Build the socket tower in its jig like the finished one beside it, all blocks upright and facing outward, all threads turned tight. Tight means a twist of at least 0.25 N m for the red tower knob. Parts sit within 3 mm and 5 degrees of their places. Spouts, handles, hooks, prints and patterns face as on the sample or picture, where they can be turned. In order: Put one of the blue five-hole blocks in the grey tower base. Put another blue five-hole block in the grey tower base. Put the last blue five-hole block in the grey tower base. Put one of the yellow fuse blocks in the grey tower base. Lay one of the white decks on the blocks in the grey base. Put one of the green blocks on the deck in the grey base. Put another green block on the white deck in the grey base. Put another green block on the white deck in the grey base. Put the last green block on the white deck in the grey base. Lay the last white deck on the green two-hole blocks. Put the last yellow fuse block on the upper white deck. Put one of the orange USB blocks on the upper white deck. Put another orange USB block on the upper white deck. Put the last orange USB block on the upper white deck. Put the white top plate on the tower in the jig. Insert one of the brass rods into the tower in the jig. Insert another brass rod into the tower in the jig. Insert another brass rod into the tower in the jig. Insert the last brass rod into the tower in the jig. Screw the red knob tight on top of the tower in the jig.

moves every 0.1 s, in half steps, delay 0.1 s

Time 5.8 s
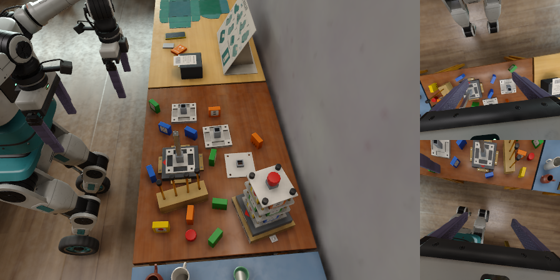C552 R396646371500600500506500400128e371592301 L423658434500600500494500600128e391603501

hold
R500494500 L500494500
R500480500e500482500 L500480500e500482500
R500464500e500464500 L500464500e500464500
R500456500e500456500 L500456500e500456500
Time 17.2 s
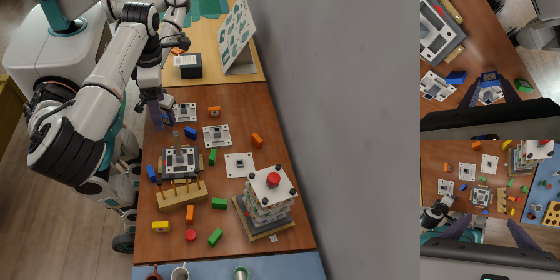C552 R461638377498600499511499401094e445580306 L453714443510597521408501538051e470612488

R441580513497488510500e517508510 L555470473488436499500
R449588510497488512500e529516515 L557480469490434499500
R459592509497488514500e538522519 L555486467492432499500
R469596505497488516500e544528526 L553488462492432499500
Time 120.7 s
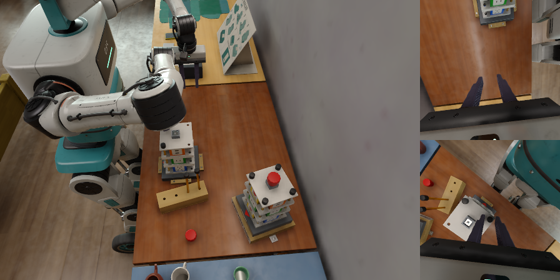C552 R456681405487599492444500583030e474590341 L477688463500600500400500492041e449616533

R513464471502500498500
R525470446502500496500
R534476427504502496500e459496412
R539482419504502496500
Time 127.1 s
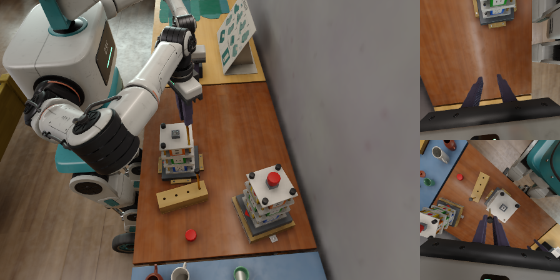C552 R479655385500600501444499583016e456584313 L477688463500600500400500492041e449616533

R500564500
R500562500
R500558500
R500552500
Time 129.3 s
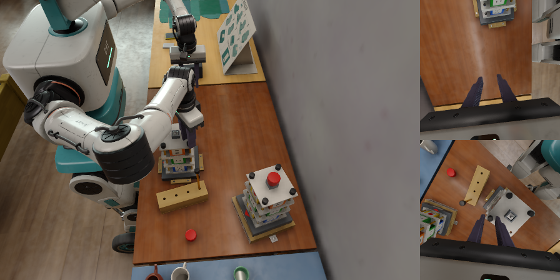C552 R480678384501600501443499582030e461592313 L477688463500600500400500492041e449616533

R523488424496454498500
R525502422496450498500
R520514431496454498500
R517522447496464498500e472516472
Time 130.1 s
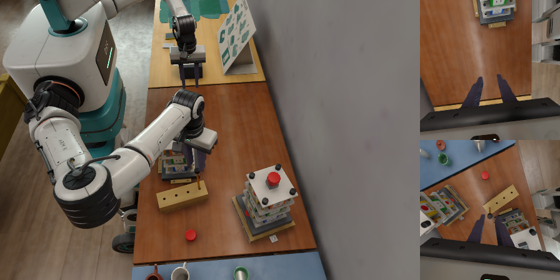C552 R486680362502600499411502545030e448600298 L477688463500600500400500492041e449616533

hold
hold
hold
R498512500
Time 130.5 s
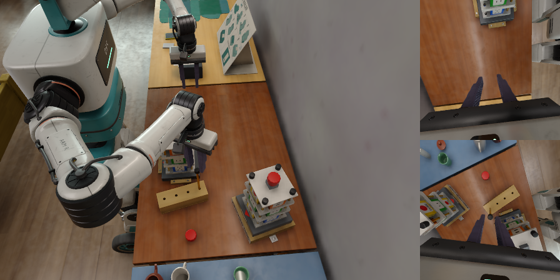C552 R486681362502600499411503545030e449600298 L477688463500600500400500492041e449616533

R498522502
R500526500
R500524500
R500516500
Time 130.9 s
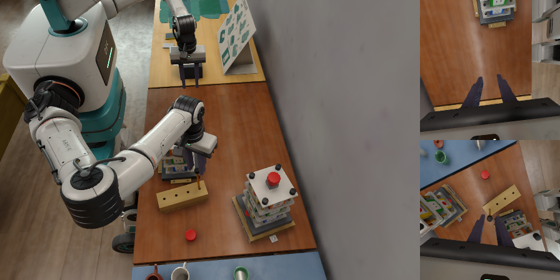C552 R486686362502600498411503545030e449601298 L477688463500600500400500492041e449616533

R500508500500500500483
R500504500
R500504500
hold
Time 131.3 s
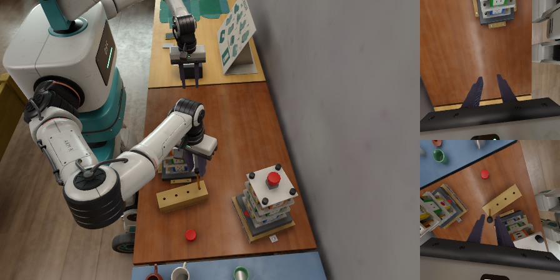C552 R486688362502600498411503545030e450602299 L477688463500600500400500492041e449616533

hold
hold
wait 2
R500480500
R500458500
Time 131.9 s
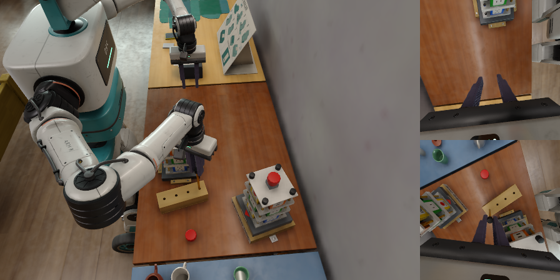C552 R486687362502600498411503545016e450602299 L477688463500600500400500492041e449616533

R500438500 L500500500
R500422502e486470497
R500410504500500500500e490466503
R499404508e492464505
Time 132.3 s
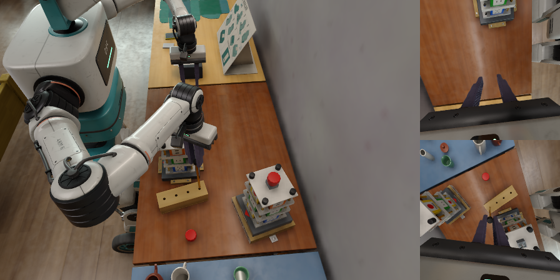C552 R486672362503600499411503545016e447598298 L477688463500600500400500492041e449616533

R497402514e497462512
R496402522500500502500e502456520
R493408534
R490416547500498502500
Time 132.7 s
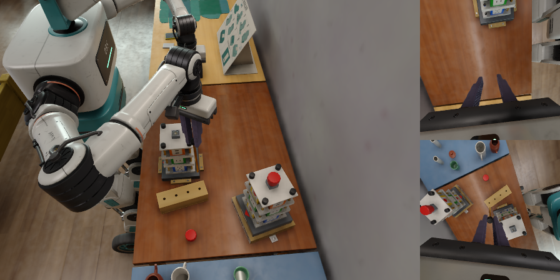C552 R485648367502600499411502545016e447587302 L477688463500600500400500492041e449616533

R489428563
R485444577
R482464589502500500500e527456565
R482482595e528460569
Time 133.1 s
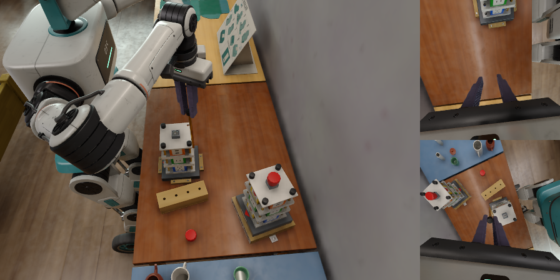C552 R482636383501600499410501544016e453577315 L477688463500600500400500492041e449616533

R484492591502500502500e528468569
R485498585502498502500e524476566
R486506573
R489514557502500500500
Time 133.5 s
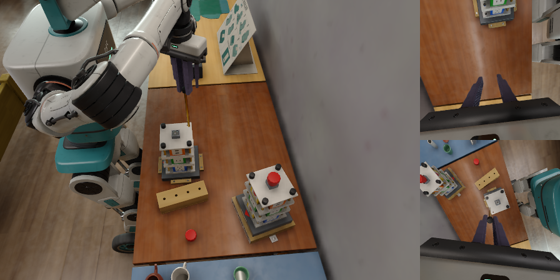C552 R479635400500600499410500543016e458572327 L477688463500600500400500492041e449616533

R493522534
R499524514
R500516504
hold
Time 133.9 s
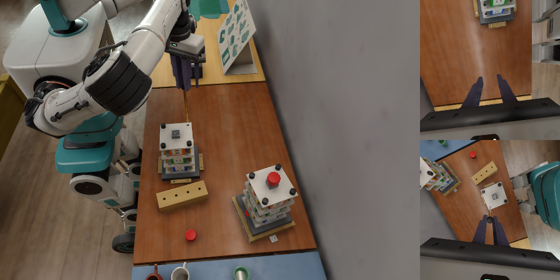C552 R478639407500600500410500544016e461572334 L477688463500600500400500492041e449616533

hold
R500500500
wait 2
R498510500
R498518502500498500500
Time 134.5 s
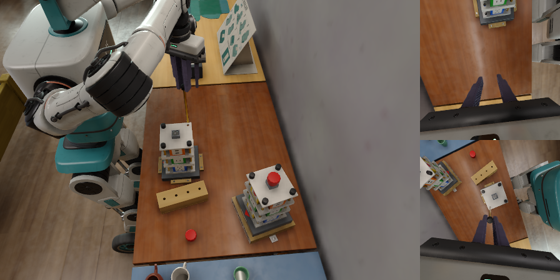C552 R477640407500600500410500544016e461572334 L477688463500600500400500492041e449616533

R500516502
R500512500
R500512500
R500514500
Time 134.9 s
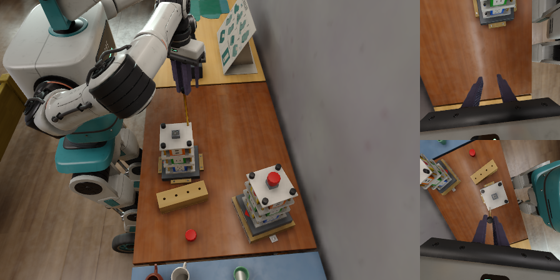C552 R477644407500600500410500543016e462573334 L477688463500600500400500492041e449616533

R500524500
R500536500
R500550500
R500558500e512514505
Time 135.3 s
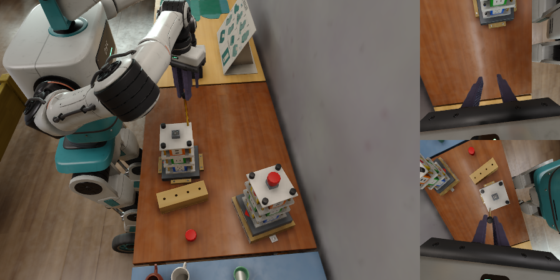C552 R477650407500600500410500543016e463575334 L477688463500600500400500492041e449616533

R500562500
R500564500
R500564500
R500562500
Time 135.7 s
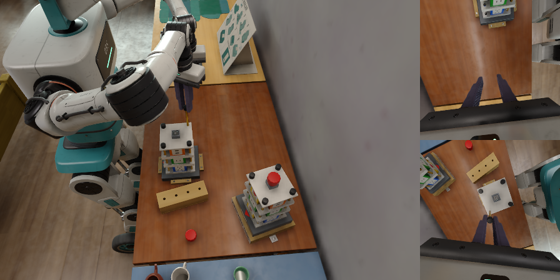C552 R477664407500600500410500543016e467579335 L477688463500600500400500492041e449616533

R500558500
R498552500
R500544500
R500536500e507510509
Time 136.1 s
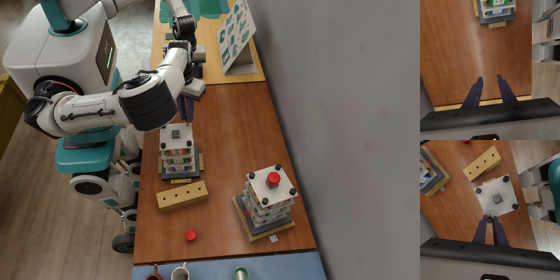C552 R477677407500600500410500543016e470585336 L477688463500600500400500492041e449616533

R500528500
R500520500
R500510500
hold
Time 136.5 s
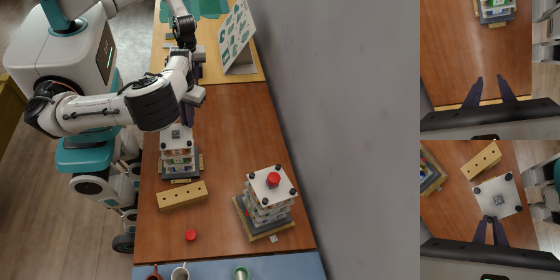C552 R477683407500600500410500543016e472587337 L477688463500600500400500492041e449616533

hold
R500500500500500500514
hold
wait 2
R500496500
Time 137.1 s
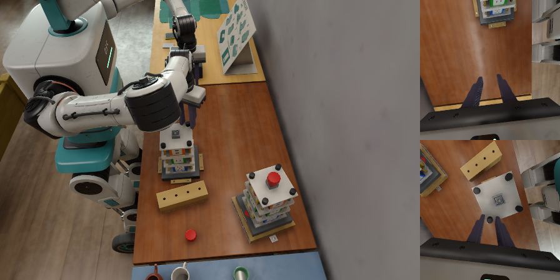C552 R477683407500600500410500543030e472588337 L477688463500600500400500492041e449616533

R500478500
R501460494
R500448472500494500500
R500452448500486500519
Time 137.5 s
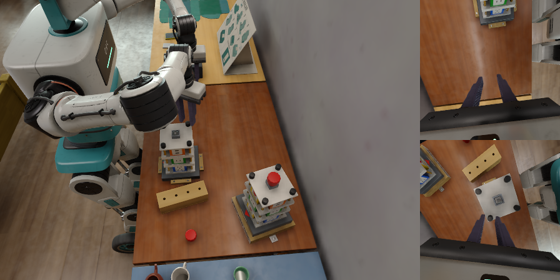C552 R477677406500600500409500542030e470586336 L477688463500600500400500492041e449616533

R503480422500478500500
R504512404500470502500e461522412
R505534400498468502500
R504544402498468500500
